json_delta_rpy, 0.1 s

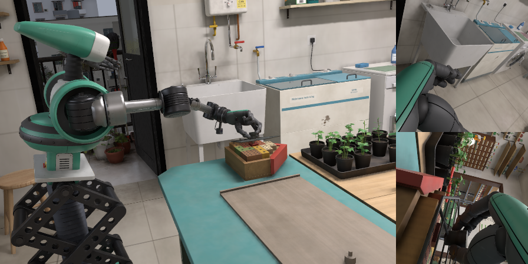R 669 -212 906, -13 -91 -40, 96 -21 17, 17, tips 15 29 124, 23 60 125, 5 62 125, -10 43 56, -22 42 51. L 323 485 1175, 76 -47 -45, -50 -87 7, 96, tips 15 12 123, 21 -106 124, 4 -106 125, -13 -107 122, -28 -104 102. Base. Camera -53 -1352 1324, 38 88 -28, 90 -42 -8

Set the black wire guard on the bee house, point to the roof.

{"right": {"position": {"x": -0.5, "y": -0.1, "z": 3.1}, "grip": 0.02}}
